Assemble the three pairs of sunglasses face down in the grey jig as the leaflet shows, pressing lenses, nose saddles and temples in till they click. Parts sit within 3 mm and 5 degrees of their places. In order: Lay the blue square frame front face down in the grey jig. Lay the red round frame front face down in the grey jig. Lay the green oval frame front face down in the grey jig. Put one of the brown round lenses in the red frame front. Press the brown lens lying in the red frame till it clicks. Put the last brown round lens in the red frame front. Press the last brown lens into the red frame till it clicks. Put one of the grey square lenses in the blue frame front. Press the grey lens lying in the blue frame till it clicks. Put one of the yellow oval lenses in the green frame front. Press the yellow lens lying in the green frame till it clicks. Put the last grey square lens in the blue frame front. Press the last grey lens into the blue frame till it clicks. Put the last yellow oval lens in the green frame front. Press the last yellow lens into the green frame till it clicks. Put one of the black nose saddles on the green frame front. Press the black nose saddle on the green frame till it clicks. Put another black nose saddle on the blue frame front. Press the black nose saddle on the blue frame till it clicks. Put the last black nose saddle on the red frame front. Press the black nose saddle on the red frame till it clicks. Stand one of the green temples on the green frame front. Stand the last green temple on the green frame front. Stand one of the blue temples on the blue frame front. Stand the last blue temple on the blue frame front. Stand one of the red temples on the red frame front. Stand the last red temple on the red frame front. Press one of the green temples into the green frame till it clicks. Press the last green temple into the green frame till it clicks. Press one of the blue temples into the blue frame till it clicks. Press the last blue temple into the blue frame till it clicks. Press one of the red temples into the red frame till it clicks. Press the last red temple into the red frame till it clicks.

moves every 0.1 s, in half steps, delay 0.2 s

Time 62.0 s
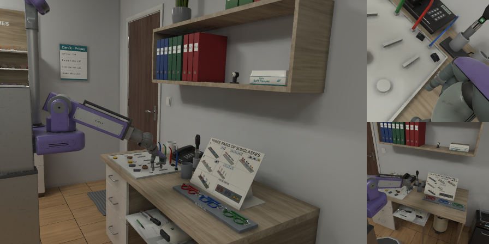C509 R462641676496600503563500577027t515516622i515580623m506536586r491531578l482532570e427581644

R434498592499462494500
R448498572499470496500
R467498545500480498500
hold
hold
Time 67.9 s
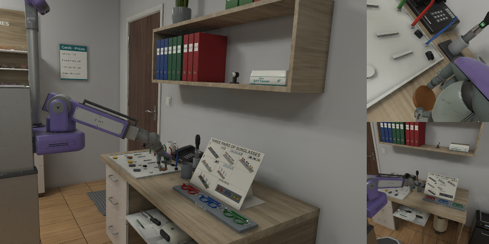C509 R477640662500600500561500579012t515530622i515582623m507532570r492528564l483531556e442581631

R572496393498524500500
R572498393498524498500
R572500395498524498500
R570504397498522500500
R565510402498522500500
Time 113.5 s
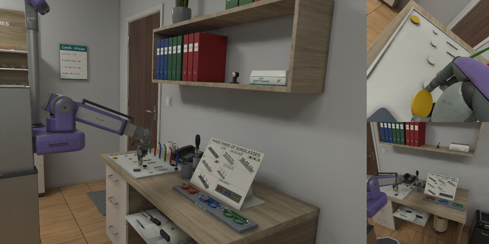C509 R437642700500600501464499593021t515519622i515576623m507532569r492529564l483531556e431583662

R569494391498492500500
R569494393498494500500
R569494393498494500500
R569494393496494499500
R569494393496494499500
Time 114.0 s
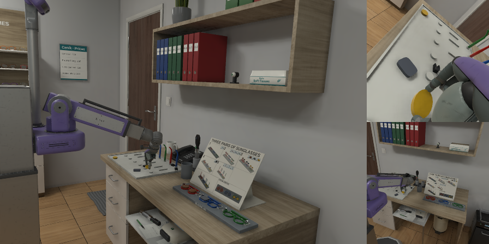C509 R453640674500600501459499591021t515519622i515576623m507532569r492529564l483531556e446582642

R570494393498494500500
R570494393498492500500
R570494393498492500500
R569494393498494500500
R569496391498494500500
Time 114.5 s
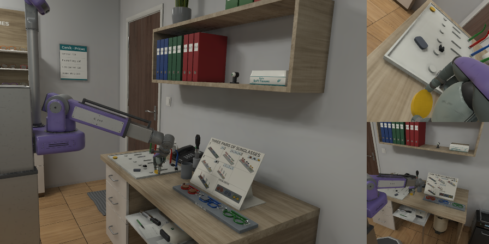C509 R470639648500600501454499589021t515519622i515576623m507532569r492529564l483531556e463581622

R569494393498494500500
R568494395498492500500
R563494402498494500500
R551496420498494500500
R537496444
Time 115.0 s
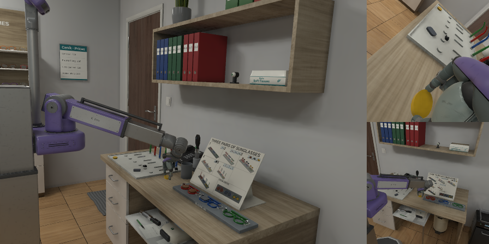C509 R486638623500600501450499587021t515519622i515576623m507532569r492529564l483531556e480581601

R520498471
R506498489
hold
R498498500498500500500
hold
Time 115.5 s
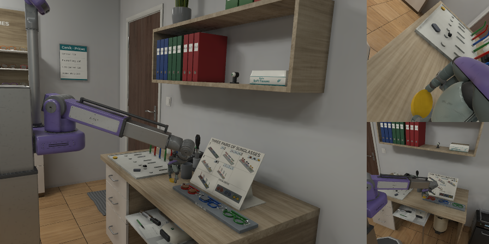C509 R491637615500600500449500586021t515519622i515576623m507532569r492529564l483531556e485581595

hold
B501497500
B502490500
B503479500
Rt500511498 B504467500
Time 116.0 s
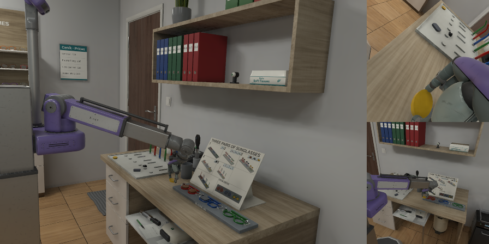C509 R492637614500600499449501586021t515519622i515576623m507532569r492529564l483531556e486581595

B506458500
B508449500
B509442500
B509437500
B509434500
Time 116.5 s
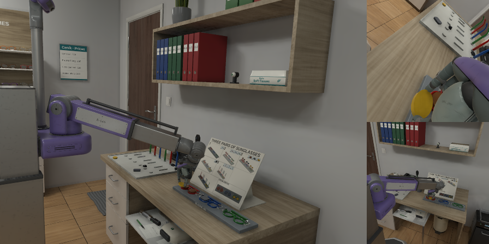C509 R509637597500600499449501586021t515519622i515576623m507532569r492529564l483531556e502581577

B510433500
B510434500
B509437500
B508442500
B508449500
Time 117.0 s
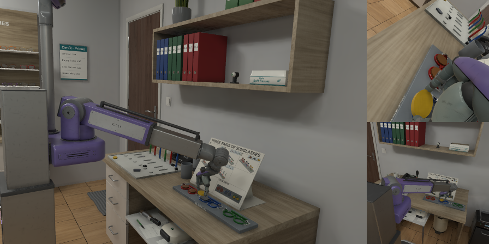C509 R533638571500600499449500586021t515519622i515576623m507532569r492529564l483531556e526581552

B507459500
B505469500
B503479500
B501490500
hold
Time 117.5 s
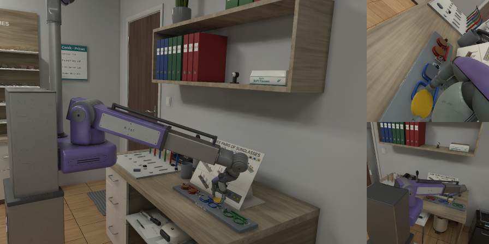C509 R547638556500600500449500586021t515519622i515576623m507532569r492529564l483531556e540581537

hold
hold
hold
R510504490500498500500
R522512480
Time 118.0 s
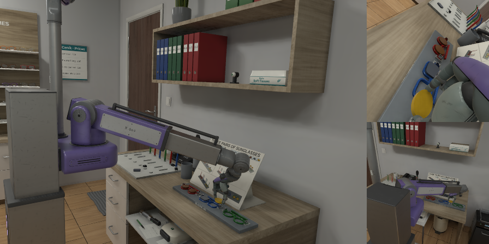C509 R547637556500600499449500586021t515519622i515576623m507532569r492529564l483531556e541581536

R535520466500496500500
R542524459500494500500
R538522460
R528516471
R513508484498498498500
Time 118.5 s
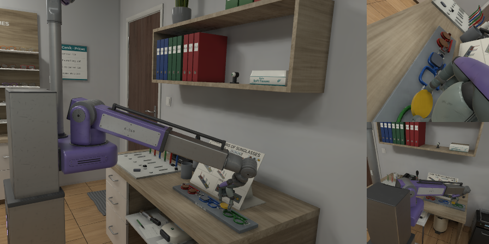C509 R555642548499600500446500584021t515519622i515576623m507532569r492529564l483531556e550585530

R505502495
hold
R500498500500500500500
R498498500
R498504500
R498514500500502500500
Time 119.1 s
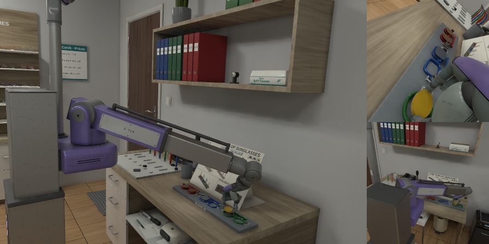C509 R557643546500600499445501583021t515519622i515576623m507532569r492529564l483531556e551586529

R500518500
hold
hold
R500506500t501508499i500492500
R500508500t500503500i500497500r500500499
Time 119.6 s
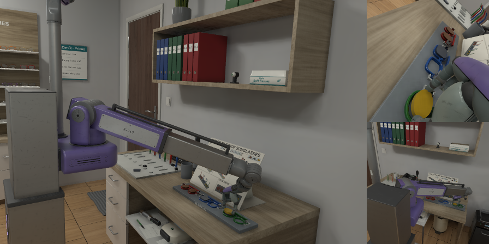C509 R557645546500600500446500584021t515519622i515576623m507532569r492529564l483531556e552588528

Rt500499500i500501500r500499500
R500508502r499500500
Ri500502500r500501500
R500506502t500500499
R497496504t500498500i500505500r500500499
R497488506t500495500i500509500m500500504r500500503l500500503
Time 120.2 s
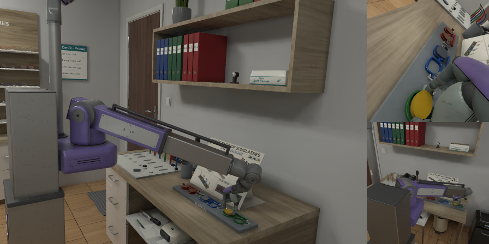C509 R557645546499600500446500584023t514516622i515576623m507532569r492529565l483531557e552588528

R492484513i500508499m500501506r499499506l500500505
R484488519i500503500m500502512r499499506l499501510
R478496531t501500500i500499500m500502511r499502508l499500506
R475500534m500501505
R481508527m500501503r500502505l500500504
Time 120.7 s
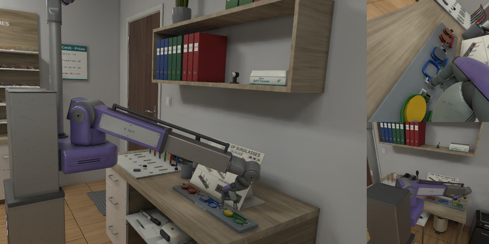C509 R555643549500600499446501584033t514511622i515585623m507533579r492528572l482531564e549586532

R489516514m500501503r500501503l500501505
R497524506
R498526502m500501503
R498528500m500501502l500501501
R500528500
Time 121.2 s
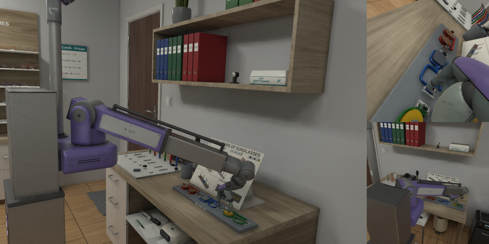C509 R552645553500600499446501584032t515512622i515583623m507535585r491531578l482532570e547588535

hold
R502522500
R502498500i502500500
R502474500
R500470500
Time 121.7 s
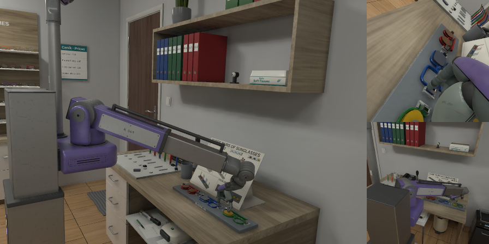C509 R552646553500600500445500584032t515512622i514583623m507536586r491531578l482532570e547588535

R498478500
Ri499500500
hold
hold
hold
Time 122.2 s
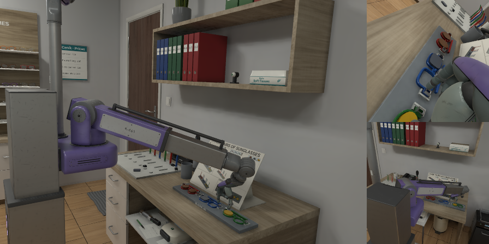C509 R552642553500600499446501584032t515512622i515583623m507536586r491531578l482532570e546585535

hold
R498500502
hold
hold
R498498500
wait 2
R484498519500502500500t500503500i500494500
R468500543500504500500t500505500
R446500571500506500500
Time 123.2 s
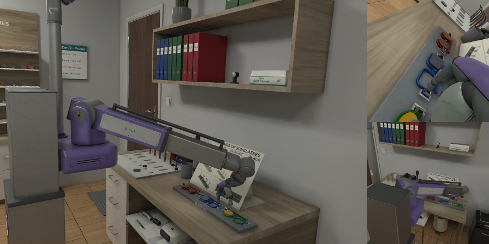C509 R552642554500600499446501584032t515512622i515583623m507536586r491531578l482532570e545584536

R433500587500506500500
R423498596502508500500
R423498598502510500500
R421498597502510500500t500502499i501493500r500500499
R421500597500510500500t501518496i502477497m500499497r500499496l501499498
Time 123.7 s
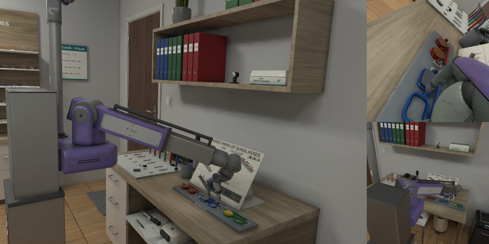C509 R537642572500600499450501587025t515517622i515577623m507536586r491531578l482532570e529584552

R419500597502510500500t500498500i500501500m500501500r499500500l500500501
R419500597502510500500t499496501r500500501
R418498595502510500500
R418498593502510500500
R418500593502510500500
